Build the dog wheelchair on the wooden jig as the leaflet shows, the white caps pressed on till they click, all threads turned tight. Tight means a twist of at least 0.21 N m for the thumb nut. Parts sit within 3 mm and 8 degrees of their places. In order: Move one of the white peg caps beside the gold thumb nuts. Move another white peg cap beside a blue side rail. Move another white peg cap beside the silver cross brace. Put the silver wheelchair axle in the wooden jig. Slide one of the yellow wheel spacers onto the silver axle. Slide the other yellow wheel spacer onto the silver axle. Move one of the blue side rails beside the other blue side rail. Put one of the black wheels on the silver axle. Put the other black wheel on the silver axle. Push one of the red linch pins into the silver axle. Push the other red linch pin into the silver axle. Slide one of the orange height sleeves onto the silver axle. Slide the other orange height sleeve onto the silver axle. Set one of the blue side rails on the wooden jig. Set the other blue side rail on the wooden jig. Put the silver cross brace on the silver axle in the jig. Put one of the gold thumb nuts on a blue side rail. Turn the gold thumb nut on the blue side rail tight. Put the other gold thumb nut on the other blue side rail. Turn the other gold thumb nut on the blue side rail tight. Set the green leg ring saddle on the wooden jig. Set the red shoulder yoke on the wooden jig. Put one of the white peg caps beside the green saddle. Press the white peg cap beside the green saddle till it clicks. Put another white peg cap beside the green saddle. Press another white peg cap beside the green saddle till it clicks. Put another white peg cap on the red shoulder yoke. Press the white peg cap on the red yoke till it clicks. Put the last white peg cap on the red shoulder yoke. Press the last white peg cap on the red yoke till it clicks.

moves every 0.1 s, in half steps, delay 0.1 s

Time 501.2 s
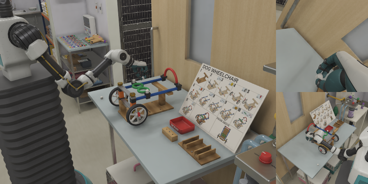C525 R504651617527596506578475557008t515534624i523558626m505557625r490542556l478542551e409641563

R561446429502510495500
R561450427500510496500
R563450424500508496500
R564456425501508497500
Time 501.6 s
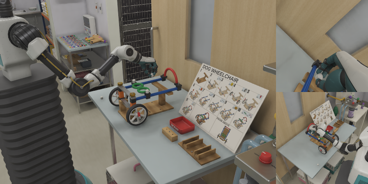C525 R515643605530595505581472552008t515534624i523558626m505557625r490542556l478542551e417637555

R566462424502506499500
R570468423502504504500
R572474424503504505500
R579486429502504510500
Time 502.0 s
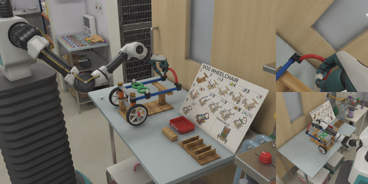C525 R532636587528596505583473549008t515534624i523558626m505557625r490542556l478542551e430625542

R581502437504506514500
R572518461503506516500
R557530484503506516500t500513496i499491497r500501499
R535528503502504514500
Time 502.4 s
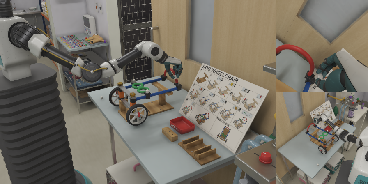C525 R546638578519598506587480545008t515534624i524558626m505557625r490542556l478542551e438615546

R516518510502504508500
R502508510
R495502504500500500500
hold
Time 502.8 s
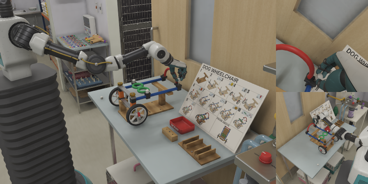C525 R549642580514599507589484543008t513534624i524557625m505556625r490543556l478542551e443608554

Rt503514496
hold
hold
hold
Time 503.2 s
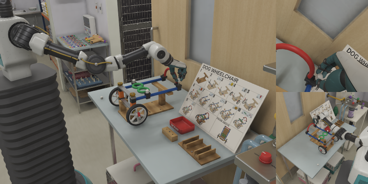C525 R549642579514599507589484543008t514534624i525557625m505556625r490543556l478542551e443608554

R494494501
R494494501
hold
hold
R496496500503500501500
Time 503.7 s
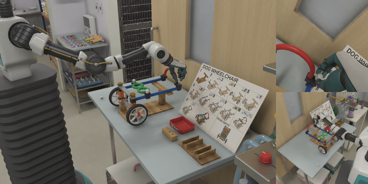C525 R549642580514599507589484543008t514534624i525557625m505556625r490543556l478542551e443608554

R497498499505500502500
R496504497i497491496
R497512499
R496514500
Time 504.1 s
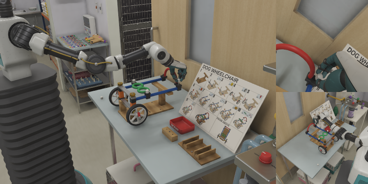C525 R549643579513599510589484543008t514534624i524557625m505556625r490543556l478542551e443607553

R495512503
R494510501
R496508500
hold
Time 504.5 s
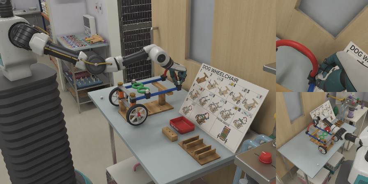C525 R549647580513599510589484543008t514534624i523557625m505556625r490543556l478542551e443608554

R496498500
hold
Rt504514495i498491497
hold
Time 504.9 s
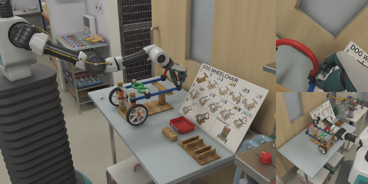C525 R549647579513599510589484543008t514534624i523557625m505556625r490543556l478542551e443608554

Rt502507498i499495499m500497499
Rt499500500i500499500m500500501
Rt499498500i500502499m500502500
Rt499496500i500504499m500504500
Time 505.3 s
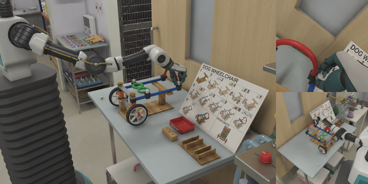C525 R549647579513599510589484543010t514533624i524558626m505557626r490543556l478542551e443608554

Rt500494500i500506499m500508499r500499502l500499501
Ri500506500m501509499r500498506l500498505
Rt501498500i500503501m501505500r500499504l500499504
Rt501501500r500497504l501498504
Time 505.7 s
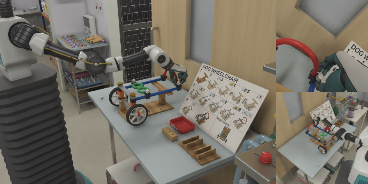C525 R549648580513599510589484543023t514527624i524565625m506565625r490541559l478540553e443608554

R496484500r500499505l501499504
R496466500m500499500l501499504
R496460500t500505500i500494500m500495500r500501504l500500503
R496474500
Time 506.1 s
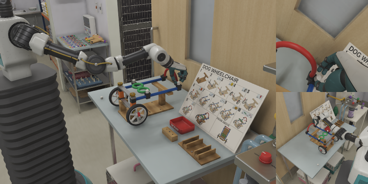C525 R549644579513599510589484543021t515529624i524565626m506565625r490540564l479539558e443608553

Rt500505500i500494500m500495500
Rt500504500i500494500m500495500
Rt500504500i500494500m500495500
Rt500504500i500493500m500495500
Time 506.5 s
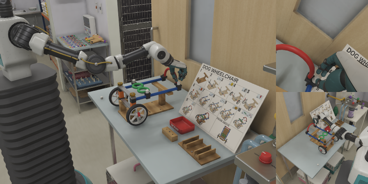C525 R549642579513599510589484543008t515535624i524557626m506559625r490541566l478539559e443607553

Rt500505500i500494499m500495500
Rt500505500m500495500
R496500500t500505500m500496500
R496508500t500504499i499498500m500498499
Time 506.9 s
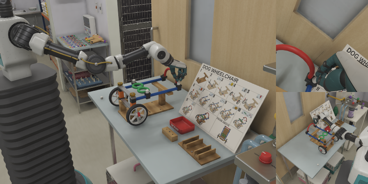C525 R549642579513599510589484543000t515540625i524550625m506552625r490541566l478539559e443607553

R496516500t502516494i498492497m499493496r500500498l501501499
R496518500t502521491i497489496m499490495r500500497l501501497
R496524500t501514495i498491497m499493497
R496530502t501507497i498495498m500498499r500500497
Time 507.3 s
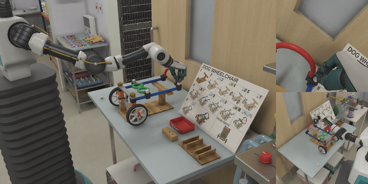C525 R549644579514599510589483543000t515543624i524549625m506549624r490541564l479540557e443608553

R499534503t500504499i498496499m500499500l500500499
R499536503r500500499
R499538503
Rr500500501l500500501
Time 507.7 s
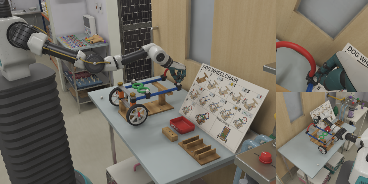C525 R549644579515598510589482543000t515543624i524550626m506549624r490541562l479540556e443607554

hold
hold
R500532504
R500518504
R500506504
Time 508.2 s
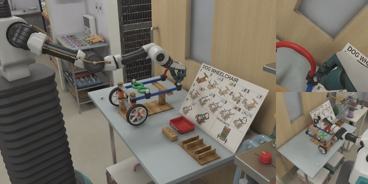C525 R549644579514598510589483543000t515543624i524550626m506549624r491541563l479540557e443607554

R499494503
R497488504
hold
Rt501506498i499498499
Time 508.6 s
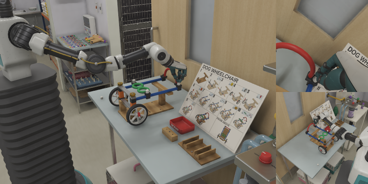C525 R549644579512599510589485543000t515542624i524549625m506549625r491541563l479540557e443607554

Rt501507498i499495498m500498499
Rt501506498i499498499
Rt501507497i499497498
Rt501508497i499496498m500497498
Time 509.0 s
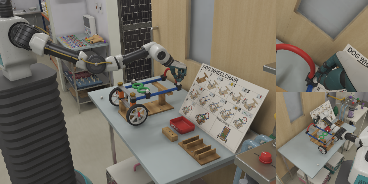C525 R549643580513599510589484543000t515542624i524550625m506550625r491541563l479540557e443607553

R496496497t501510496i499495498m500496498
R496494497t500503499i499498499m500499499r500500497l500500498
Rm500499500
Rr499501498
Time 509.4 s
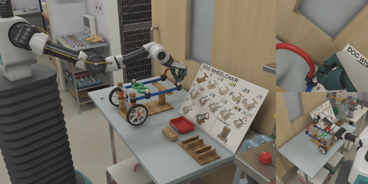C525 R549643579513599510589484543000t515543624i524550625m506550625r491541562l479540556e443607553

hold
Rt501502499i500498500m500499499
hold
Rt500498500i500502500m500504500r500500501l501500501
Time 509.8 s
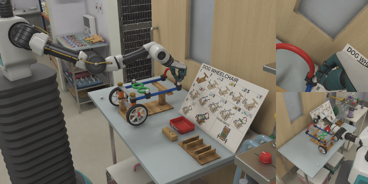C525 R549643579513599510589484543000t515542624i524551626m506550625r490541560l478540555e443607553

Rt500490500i500509500m500512501r500499503l501499502
Rt500485501i500516500m500515501r500499505l501498503
Ri500515500m500513500r500499505
Rr500500502l500500502
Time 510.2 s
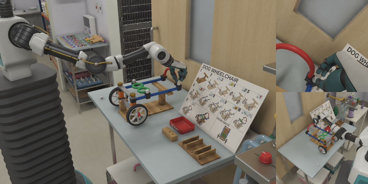C525 R549643579513599510589484543015t515532624i524561626m506562625r490540564l479538557e443607553

Rr500500501
hold
Rl500501501
hold
R496498500
R496506500
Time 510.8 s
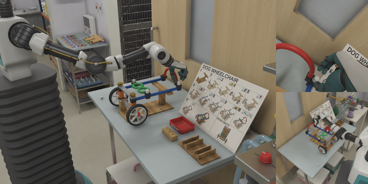C525 R549643579513599510589484543026t515527625i524568625m506567625r490540566l478539559e443607553

R496514500
R496516500
R496514500
hold
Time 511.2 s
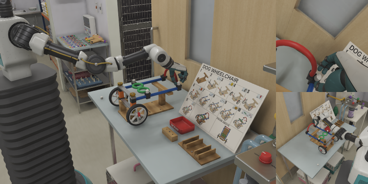C525 R549646579513599510589484543026t515527625i524568625m506567625r490540566l478539560e443608554

hold
hold
Rt500506500i500495500m500496500
hold
Rt499506500i500495500m500496500
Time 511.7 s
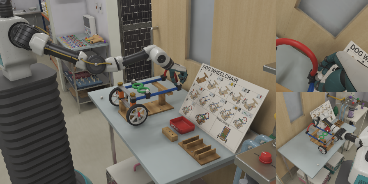C525 R549647579513599510589484543021t516529625i524565625m506565625r490540566l478539560e443608554

R496496500t499505500i500495500m500495500
Rt500505500i500495500
Rt500500499i500495500m500495500
Rt500500499i500499500m500495500
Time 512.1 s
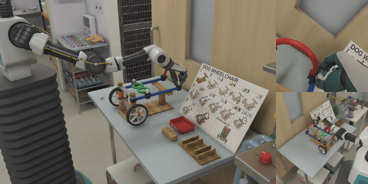C525 R549647579513599510589484543012t515533625i524560626m506560625r490540566l478539560e443608554

Rm500495500
Rt500507499i499496499m500500499
Rt501512497i499494498m500499498r500500498l501500498
Rt501513497i499493498m500498498r500500497
Rl501500497
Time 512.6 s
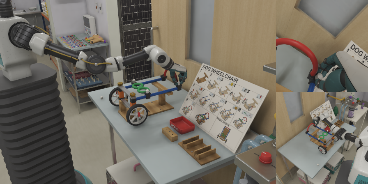C525 R549647579513599510589484543010t515534625i524559626m506558625r490540565l479539559e443608554

Rm500496499r500500497
Rr500500497l501500498
Rm499496498l500500498
Rr500500497l500500498
hold
Rr500501497l500501498
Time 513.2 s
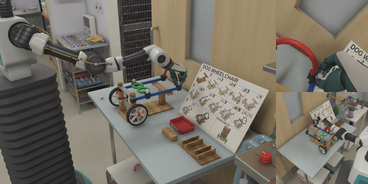C525 R549647579513599510589484543009t515535625i525559626m506557624r490540560l479539554e443608554

R496492500
Rt501512496i498493498r500501498l500501498
Rr500501498l500501498
R496490500
Rt501513496i498492497r500501499l500501499
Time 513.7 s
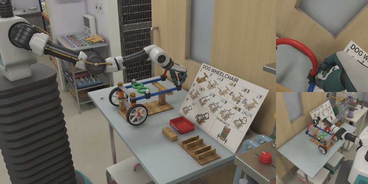C525 R549647579513599510589485543008t515535625i524559626m506557624r490541557l478541552e443608554

Rt501514496r499502499
Rt501515495i498491497m500496498
R497494499
hold
R496494497
R498496496
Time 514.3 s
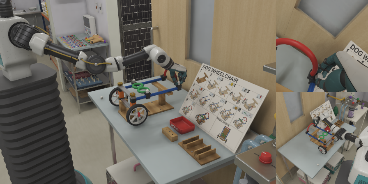C525 R549647579513599510589484543008t515535625i524559626m506557624r490543556l478542551e443608554

hold
hold
Rt501508498i499496499m500498500
Rt500499500i500501500m500500501
Rt500498500i500502500m500502500
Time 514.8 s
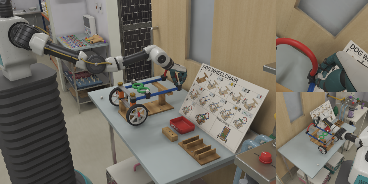C525 R550647579513599510589484543010t515534625i524559626m506557625r490543556l478542551e443607554

Rt500496500i500504500m500504500
Rt500492499i500509499m500510499r500499502l500499501
Ri500507499m500508500r501497503l500500503
Rt500496500r500498506l500499504
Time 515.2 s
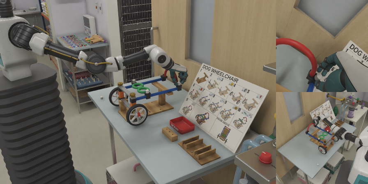C525 R550647579513599510589484543024t515527624i524567625m506565624r490542557l478541552e443607554

Ri500501500r500499504l501497504
R493486499r500500503l501498505
R490466498m501501501r500500502
R489452496i500499500r500500502
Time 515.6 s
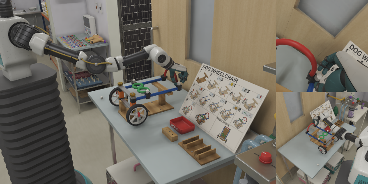C525 R549645578513599510589484543027t515526625i524568625m506567625r490540562l478539558e443608553

R488448494r500500502l501500502
R491458495r500500502
R495474498r500500502
Rr500500502
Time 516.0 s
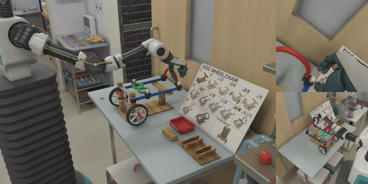C525 R548637577513599510589484543027t515526625i524567625m507568626r490540564l479539559e443608551

hold
hold
R479476501499494498500t500496500i500505500m500504500
R456454505499486498500
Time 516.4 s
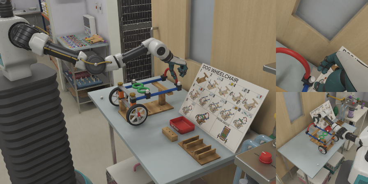C525 R548637578513599510589484543027t515526625i524567625m507568626r490540566l479539560e443607551

R433434512498476496500
R414430519497468495500
R402440527495462494500
R398458533496458495500
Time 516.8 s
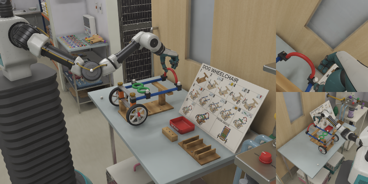C525 R535625580515598510579482558035t515522625i524572625m507572626r490540566l479539560e440612540

R401478538496456495500
R402494540496456495500
R401510543494458496500
R403522544495458498500
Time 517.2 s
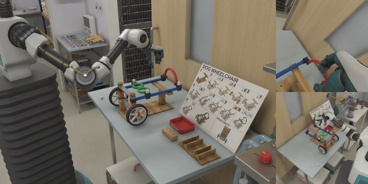C525 R515622587516598511558482579035t515522625i524572625m507572626r490540566l479539560e435615527

R404534545495458498500
R407542546495458498500
R407550546495458498500
R409554545494458496500
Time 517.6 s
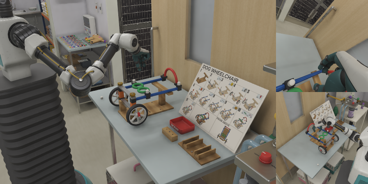C525 R495631597515598511530485594035t515522625i524572625m507572626r490540566l479539560e428621522

R406558545494458496500
R406560545495458498500
R408562544493458499500
R410564543493458499500
